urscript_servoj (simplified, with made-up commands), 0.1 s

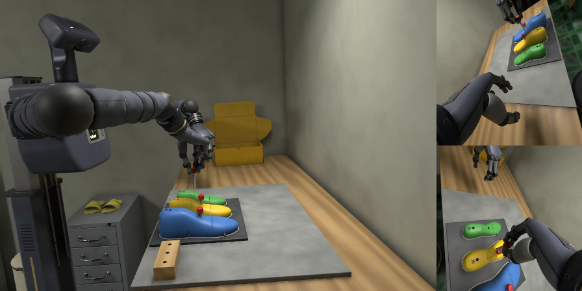R joints 96 50 -95 126 74 -55 32, 449 -81 171, 0 -1 -100, 64 77 -1, 10, tips 15 35 124, 24 60 125, 6 59 125, -10 43 56, -22 42 51. L joints 71 77 -74 125 90 -54 -9, 434 235 138, 0 0 -100, -58 82 0, 55, tips 15 -12 124, 23 -82 125, 6 -82 126, -10 -40 66, -21 -39 60. Torso joints 660. Camera 608 -1006 402, -8 98 -17, 100 7 -6
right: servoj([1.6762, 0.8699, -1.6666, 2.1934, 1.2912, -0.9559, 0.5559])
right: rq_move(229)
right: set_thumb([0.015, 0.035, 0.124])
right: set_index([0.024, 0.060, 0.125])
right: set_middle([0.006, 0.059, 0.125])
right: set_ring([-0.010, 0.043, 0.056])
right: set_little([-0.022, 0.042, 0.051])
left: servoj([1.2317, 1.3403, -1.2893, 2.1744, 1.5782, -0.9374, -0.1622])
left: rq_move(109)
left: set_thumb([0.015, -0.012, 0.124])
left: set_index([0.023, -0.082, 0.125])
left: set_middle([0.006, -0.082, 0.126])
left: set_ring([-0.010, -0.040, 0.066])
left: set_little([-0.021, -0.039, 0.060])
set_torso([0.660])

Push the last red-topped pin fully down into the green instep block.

right: servoj([1.6569, 0.6928, -1.6534, 2.1303, 1.2146, -0.9870, 0.6908])
right: rq_move(255)
right: set_thumb([0.016, 0.045, 0.121])
right: set_index([0.023, 0.054, 0.124])
right: set_middle([0.006, 0.054, 0.123])
right: set_ring([-0.011, 0.042, 0.056])
right: set_little([-0.021, 0.041, 0.051])
left: servoj([1.2268, 1.3411, -1.2922, 2.1739, 1.5757, -0.9309, -0.1645])
set_torso([0.662])
